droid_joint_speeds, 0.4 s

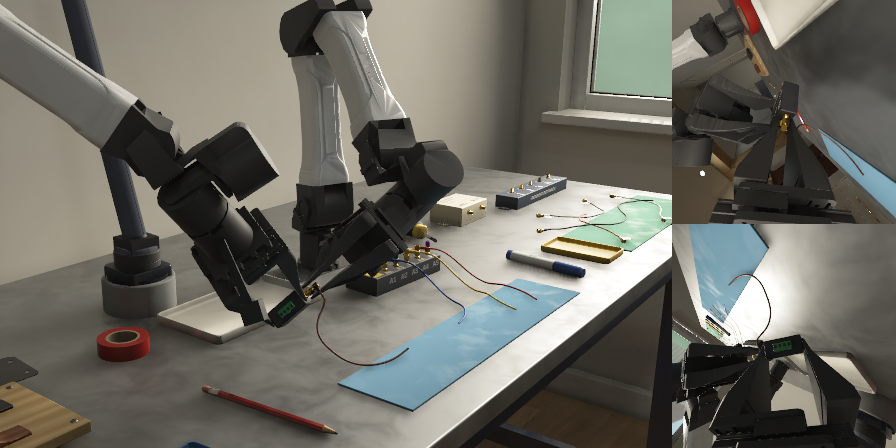R joints 49 -3 129 21 61 -98, 276 13 70, -5 67 -74, -44 -68 -59, 44. L joints 17 -6 147 0 28 6, 259 81 71, 3 -93 -37, 60 31 -74, 14. Camera 920 -606 417, -65 71 -27, 74 67 0

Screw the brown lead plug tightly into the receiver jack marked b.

[0.00, 0.00, 0.00, 0.00, 0.00, 0.00, 0.54, 0.12, -0.20, -0.06, 0.34, 0.59, 0.76, 0.81]
